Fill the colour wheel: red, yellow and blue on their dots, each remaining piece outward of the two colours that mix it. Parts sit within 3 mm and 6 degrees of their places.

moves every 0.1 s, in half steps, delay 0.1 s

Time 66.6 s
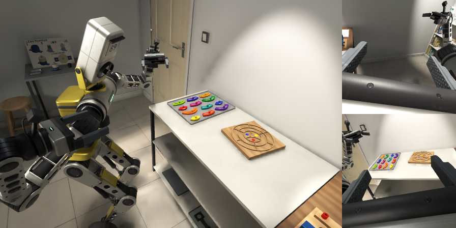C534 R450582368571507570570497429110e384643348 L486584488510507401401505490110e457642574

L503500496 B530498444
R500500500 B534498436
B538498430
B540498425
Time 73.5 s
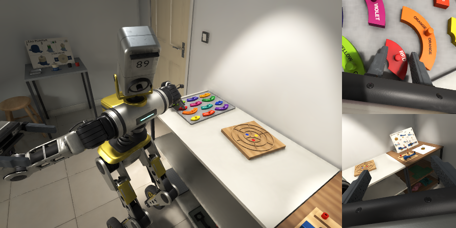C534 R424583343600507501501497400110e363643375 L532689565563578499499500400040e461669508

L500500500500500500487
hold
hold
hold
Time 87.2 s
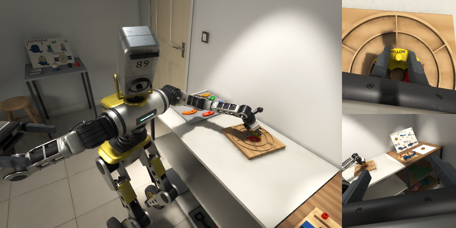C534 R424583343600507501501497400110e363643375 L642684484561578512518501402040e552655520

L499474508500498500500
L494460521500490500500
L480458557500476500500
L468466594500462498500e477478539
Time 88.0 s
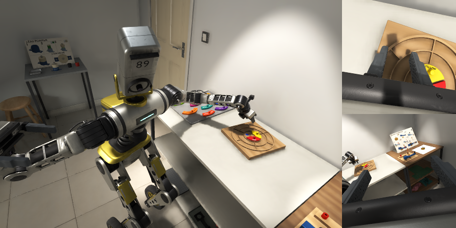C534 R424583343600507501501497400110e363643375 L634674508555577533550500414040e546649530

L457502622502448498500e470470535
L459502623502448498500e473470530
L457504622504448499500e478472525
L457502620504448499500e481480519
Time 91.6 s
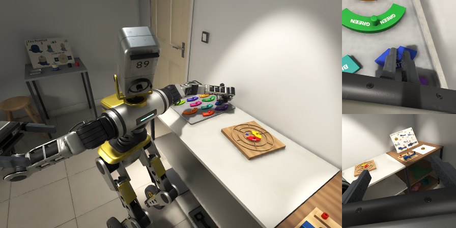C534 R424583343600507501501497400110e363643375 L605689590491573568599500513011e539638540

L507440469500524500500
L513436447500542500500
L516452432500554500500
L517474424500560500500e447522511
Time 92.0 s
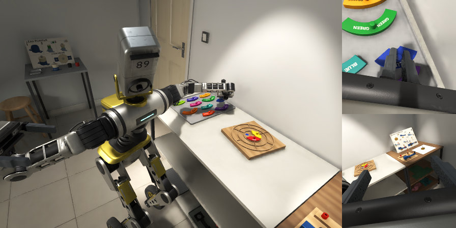C534 R424583343600507501501497400110e363643375 L606677583504573568600500495011e532638543

L520490420500562500500e453532504
L522496419500562500500e457530501
L520500418500562500500e460538495
L520502416500564500500
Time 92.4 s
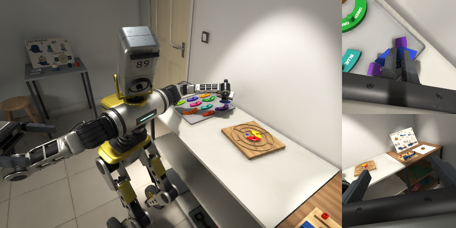C534 R424583343600507501501497400110e363643375 L610673567533573560588500452011e521643545

L518502418500564500500e468528495
L518500418500562500500e475528492
L518498418498562500500e481522493
L518500416498562500500e490522490
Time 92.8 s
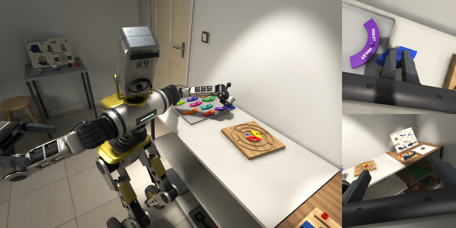C534 R424583343600507501501497400110e363643375 L614673549556573539557500418011e515649543

L518500418500562500500e495516491
L518500418500562500500e501506496
L516498418500564500500e510512491
L515498415500564500500e517510493
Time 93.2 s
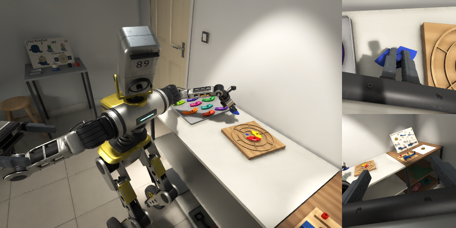C534 R424583343600507501501497400110e363642375 L618673531568573510514500401011e513652542

L514500417500562500500
L514500417500562500500
L514498417500562500500
L514498417500564500500
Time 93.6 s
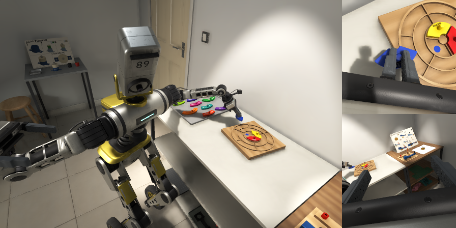C534 R424583343600507501501497400110e363643375 L622673513565573478468500405011e518652541

L514498417500564500500
L514500419500562500500
L511502427500556500500
L509506437500548500500
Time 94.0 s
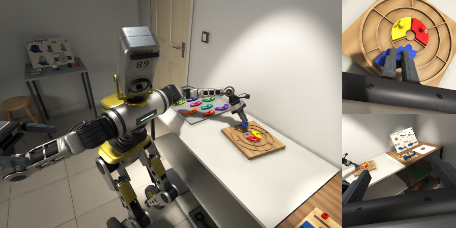C534 R424583343600507501501497400110e363643375 L625673495548573451428500430011e530648540

L506510452500536500500
L505514470500524500500
L502510486498512498500
hold
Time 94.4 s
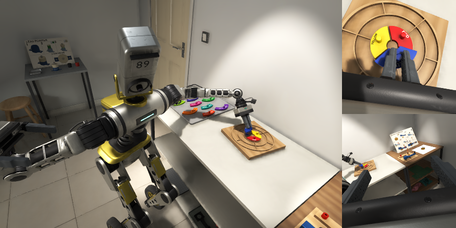C534 R424583343600507501501497400110e363643375 L626675485532573440412500453011e540643537

L500500500500500500500
hold
hold
L502508500
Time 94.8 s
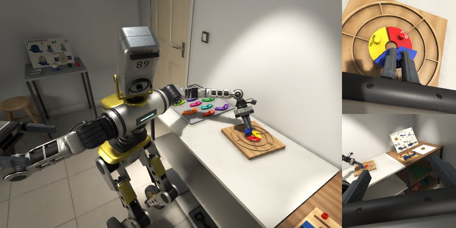C534 R424583343600507501501497400110e363643375 L626676484531573439411500454011e540644537

L502518498500498500500
L502524498
L500524500
L500522500
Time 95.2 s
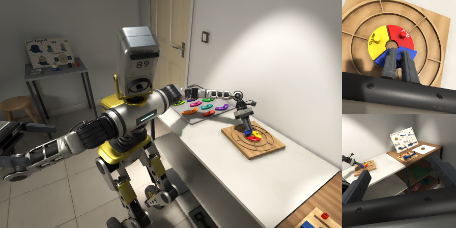C534 R424583343600507501501497400110e363643375 L627679484532573440411500454011e540644537

L500520500
L500516500
L500512500
hold
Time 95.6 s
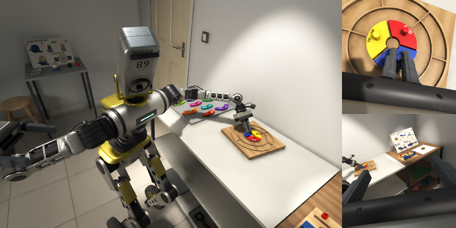C534 R424583343600507501501497400110e363643375 L627683484532573440411500454011e540645536

hold
hold
L500500500500500500529
L500498500
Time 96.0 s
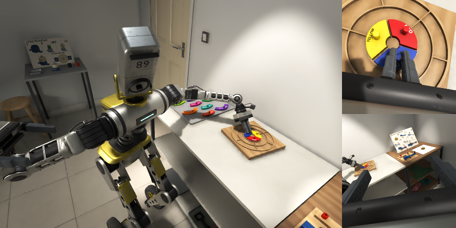C534 R424583343600507501501497400110e363643375 L627683484532573440411500454012e540645536

L500496500
L500490500500498500500
L499474506500496500500
L497460518502490500500
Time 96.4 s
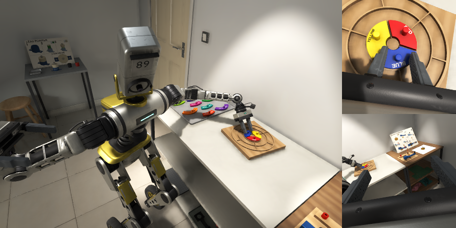C534 R424583343600507501501497400110e363643375 L627682484532573440412500453040e540645536

L492460549502472500500
L488466583500454500500
L484480603500442500500
L483490609500438500500
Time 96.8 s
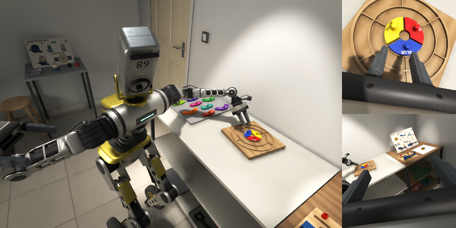C534 R424583343600507501501497400110e363643375 L625674497546573450426500432040e532647539

L481498608500438502500
L481502608500438502500
L481504608502438500500
L481504610502438500500e463528490
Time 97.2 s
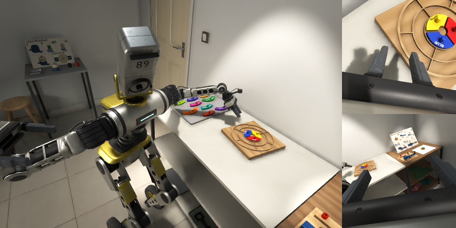C534 R424583343600507501501497400110e363643375 L621673521563574476465500406040e518651542

L481504610500440502500e474532485
L481506608500438502500
L479508610502438502500
L477510608502440500500
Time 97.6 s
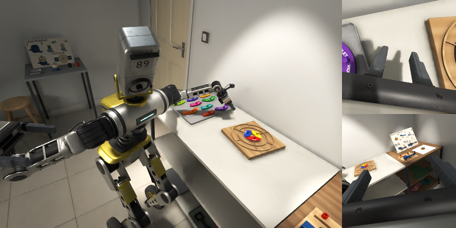C534 R424583343600507501501497400110e363643375 L616674544567574506510500400040e511656540

L479516598500444500500
L484522582500452500500
L491530555500468502500
L495532530500482502500e498498502
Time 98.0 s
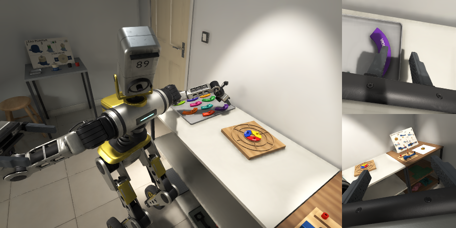C534 R424583343600507501501497400110e363643375 L612678564559575531546500411040e510657539

L498520510e495494505
hold
hold
L500500500
hold
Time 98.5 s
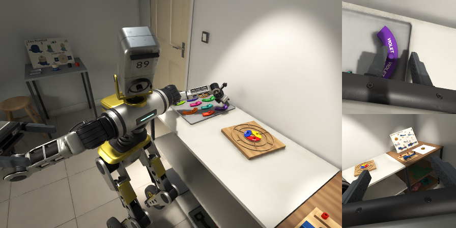C534 R424583343600507501501497400110e363643375 L612682566557575533550500414040e510657540

hold
hold
hold
L500500502
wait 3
L498514510
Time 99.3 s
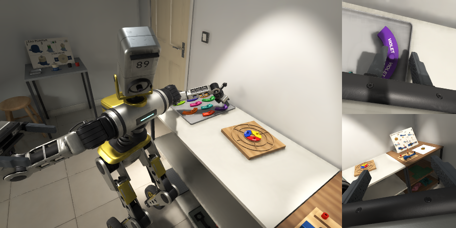C534 R424583343600507501501497400110e363643375 L611682567557575533550500414040e510657540

L495528519500500498500
L495534515
L499530506
L500520500
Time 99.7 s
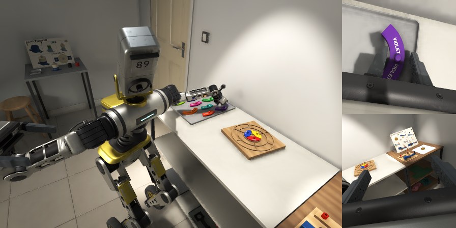C534 R424583343600507501501497400110e363643375 L611687569558574533550500414040e509658539

hold
L500500500
L500498500500500500487
hold
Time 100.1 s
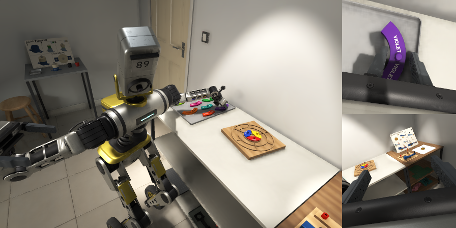C534 R424583343600507501501497400110e363643375 L611689569558574534550500414040e509659538

L500500500
hold
L500500500500500500473
L500500500
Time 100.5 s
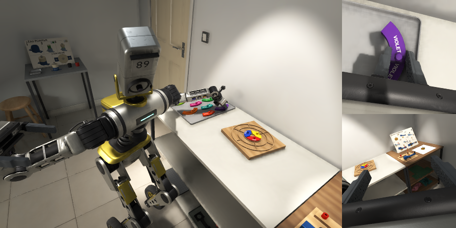C534 R424583343600507501501497400110e363643375 L611689569558574533550500414013e509659538

hold
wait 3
L501476496500502500500
L502452486500508500500
L505436450500526500500
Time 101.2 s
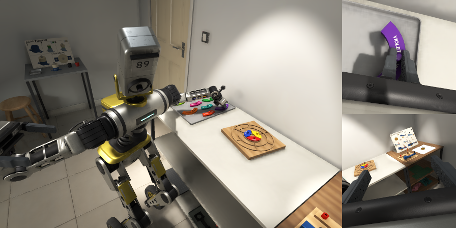C534 R425583343600507501501497400110e363643375 L611687569558574533550500413010e509659539

L507438414500544500500
L509454390500558500500
L509476376500564502500e503508494
L510490370500568500500e512516488
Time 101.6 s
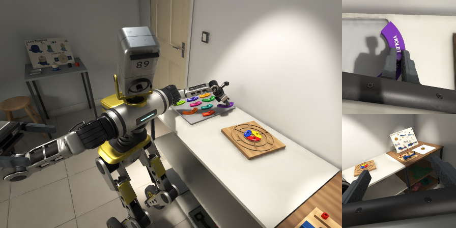C534 R424583343600507501501497400110e363643375 L612675553565574516523500403010e507655541

L510496370500568500500e517506495
L508498370500568500500
L506500369498568500500
L506500369498568500500
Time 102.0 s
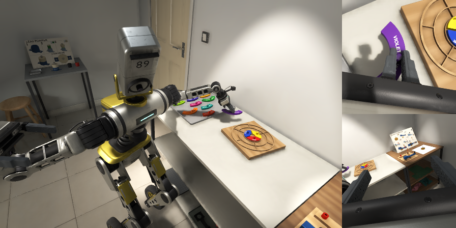C534 R424583343600507501501497400110e363643375 L614674525564575483474501403010e511656540

L506498371500568502500
L506498371500568502500
L505500375500566500500
L506502383498562500500
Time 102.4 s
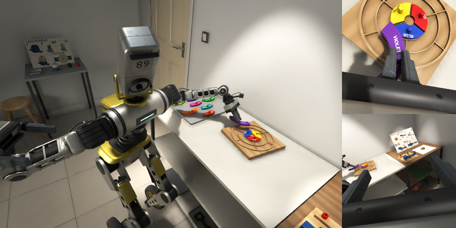C534 R424583343600507501501497400110e363643375 L616673498547575454431500428010e523653540

L505506397498554500500
L503510423500540500500
L502514452500526500500
L502510476500512500500
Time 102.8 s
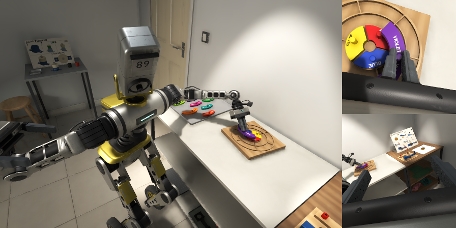C534 R425583343600507501501497400110e363643375 L617675476526575439408500460010e537647537

L501504492500504500500
hold
L500500502
L500502502
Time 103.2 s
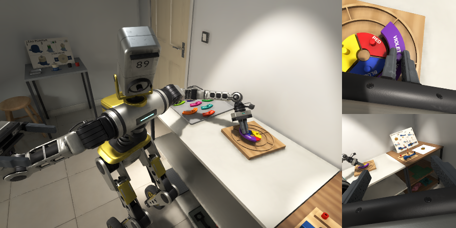C534 R424583343600507501501497400110e363643375 L617676473522575438406500466010e540646536

L500510500498500498500
L500518498
L502520498
L502520500
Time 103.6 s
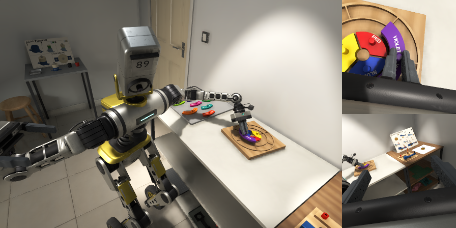C534 R424583343600507501501497400110e363643375 L617678473523574437406501466010e539647536

L500520500
L500518500
L500516500
L500512500
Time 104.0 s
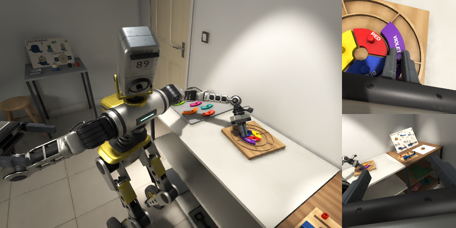C534 R424583343600507501501497400110e363643375 L617682473523574437406501466010e538648536

L500506500
hold
hold
Le499492504
Le502476511
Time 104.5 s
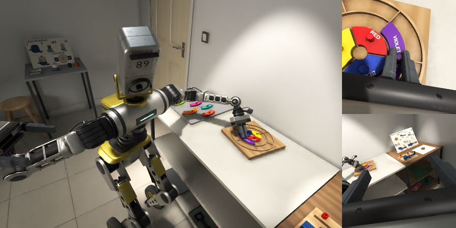C534 R424583343600507501501497400110e363643375 L617683473523574437406501466010e538648536

Le504464515
Le504464513
Le506464511
L500502500500500500530e505470509
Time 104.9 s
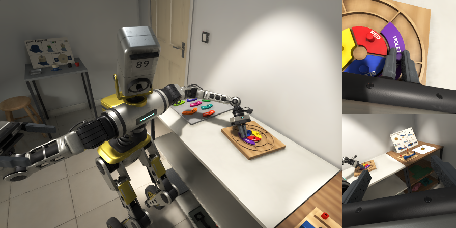C534 R424583343600507501501497400110e363643375 L617683473523574437406501466010e539642538

Le501486504
L500500500
L500494500
L498486502500498500500
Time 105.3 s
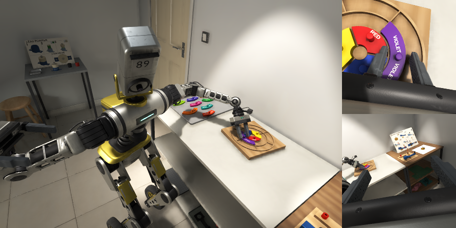C534 R424583343600507501501497400110e363643375 L617684473523574437406501466040e540639539

L493470507500496500500
L482460521500488500500
L457460551502470500500e422548517
L434470580502456502500e384572515
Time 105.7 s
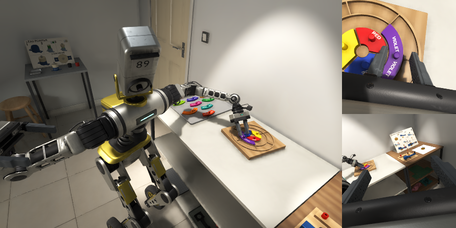C534 R425583343600507501501497400110e363643375 L615678475526574438408501462040e536640541

L427482595500446502500e368574502
L428494601500444502500e371570484
L433502608502446502500e378558475
L438504613502446502500e392544469
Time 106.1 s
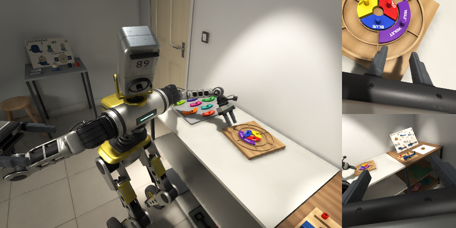C534 R424583343600507501501497400110e363642375 L600673494546574452428500431040e510655541

L444506616500448502500e409540462
L444506616500450502500e419528464
L442506614500452502500
L436504611502454502500
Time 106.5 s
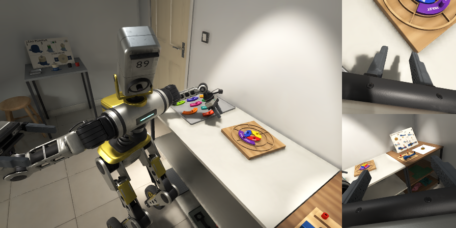C534 R424583343600507501501497400110e363643375 L587674518560575473459500409040e489663533

L429504608502454502500
L420504600500452500500e421488466
L410506586500450500500
L401510568500448502500
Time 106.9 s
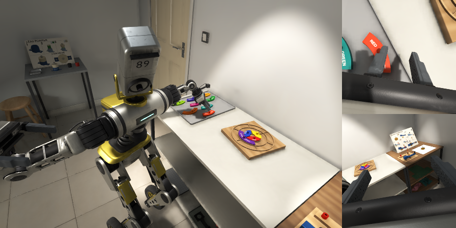C534 R424583343600507501501497400110e363643375 L572675541565576495493500400040e472662527

L400516542500450502500
L411524523500456502500
L441532510500470500500e455498442
L473534505500484500500e471490469
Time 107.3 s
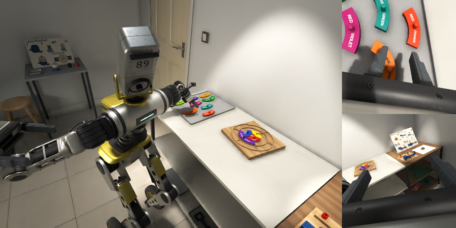C534 R424583343600507501501497400110e363643375 L551678552562576519529500404040e457662512

L489522502e486492489
Le496496499
hold
hold
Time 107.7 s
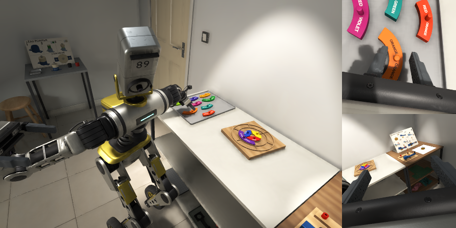C534 R424583343600507501501497400110e363643375 L547683552561576523536500407040e453661508

L502514500e497492504
L504528501502500502500e491486503
L502530502e494494499
L500524500
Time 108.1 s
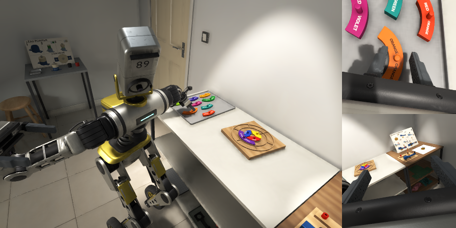C534 R424583343600507501501497400110e363643375 L548685552560577523536500407040e452659508

L500514498
L500506500
L500502500
L500500500500500500487
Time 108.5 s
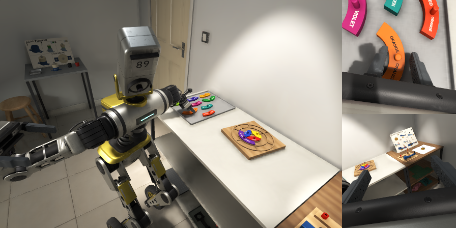C534 R424583343600507501501497400110e363643375 L548689552560577524536501407040e452660507

hold
L500500500
hold
L500500500500500500472
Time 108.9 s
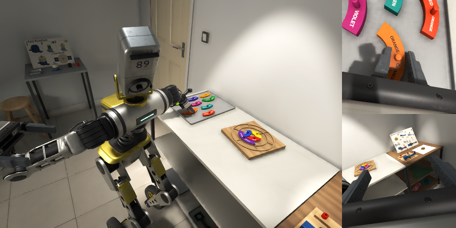C534 R424583343600507501501497400110e363643375 L548689552560577524536501407027e452660507

hold
hold
hold
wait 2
L502478498
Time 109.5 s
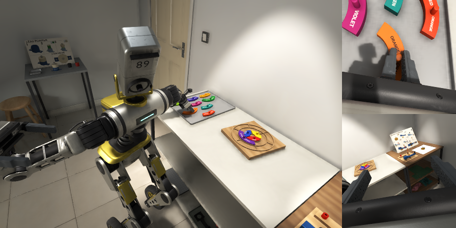C534 R424583343600507501501497400110e363643375 L548689552560577524536501407011e452660507

L510456500e513500518
L540440501500498500500e552528537
L573440502498494500500e587540562
L600454507500492500500e604526581
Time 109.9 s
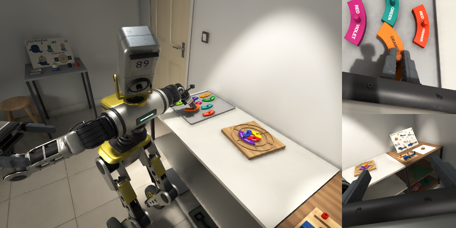C534 R424583343600507501501497400110e363643375 L554679552560577524537500407011e456662511

L613472505500492500500e610512580
L619486492500494500500
L616492477500494498500
L604496451502492498500e599498535
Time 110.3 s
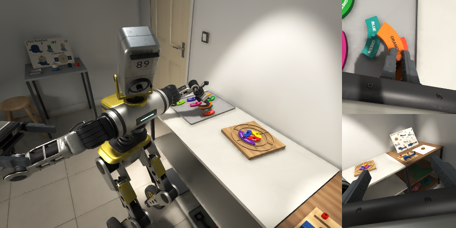C534 R424583343600507501501497400110e363643375 L578674552558577527542500409011e480666528

L592498426500492500500e593494526
L580498410500494500500e593496516
L573498405500494500500e596498506
L562498397500494500500e594486508
